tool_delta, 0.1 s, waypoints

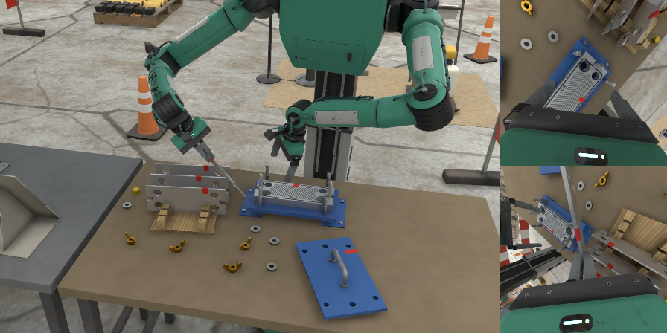R -116 796 1327, 53 84 12, -74 52 -42, 5. L 110 849 1363, -22 96 16, -31 -22 92, 110. Base. Camera 1879, 1 53 85, 100 -1 0

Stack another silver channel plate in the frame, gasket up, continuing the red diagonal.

R500479510510508520495 L522502492492510478500 B500499500
